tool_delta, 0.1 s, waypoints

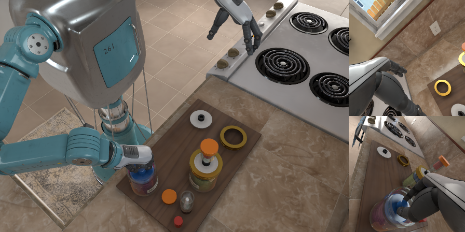R -98 685 322, 1 100 0, 97 -1 25, 7, tips 16 32 124, 15 63 125, 6 44 63. L 147 445 570, 0 100 0, -86 0 51, 96, tips 15 12 123, 21 -106 124, 4 -106 125. Base. Camera 810, 0 80 59, 100 1 0

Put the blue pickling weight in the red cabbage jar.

R500500499501500501503t500497500i500503500m500500500 L500500500 B501499500
